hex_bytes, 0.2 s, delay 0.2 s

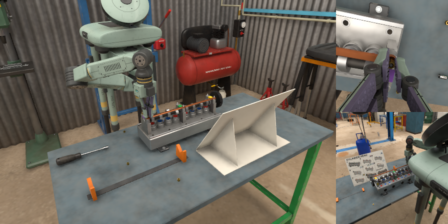R -107 470 879, 0 100 0, -75 -1 -66, 7. Base. Camera 652, -1 47 88, 100 3 0

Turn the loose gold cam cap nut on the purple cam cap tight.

7F67F880081780AD1DF1E800800800
